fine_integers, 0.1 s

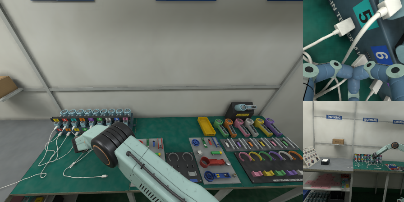R 688 242 29, 64 -30 -70, -2 -93 38, 0, tips 0 -9 133, 5 3 132, -8 5 133. Base. Camera 50 169 731, 71 -38 -59, -47 -88 0
68811,24170,2941,25971,1550,9517,0,0,-864,13299,492,305,13160,-791,490,13316,0,0,0

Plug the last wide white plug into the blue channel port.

69117,23892,2741,25964,1535,9508,0,0,-353,12978,-108,-95,12760,9,-10,12716,7,-3,-2
